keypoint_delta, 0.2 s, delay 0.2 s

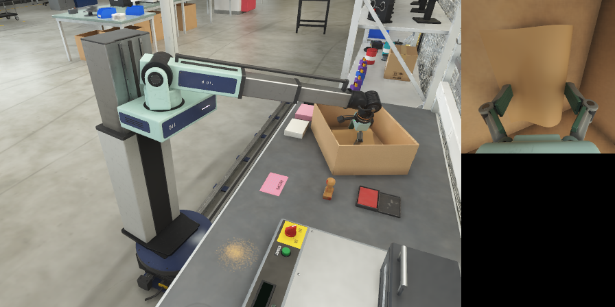R 565 731 1255, 0 93 38, 0 -38 93, 93. Base. Camera 1558, 0 55 84, 100 1 0

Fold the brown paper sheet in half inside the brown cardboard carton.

R500507538500486433500546439 B500500500
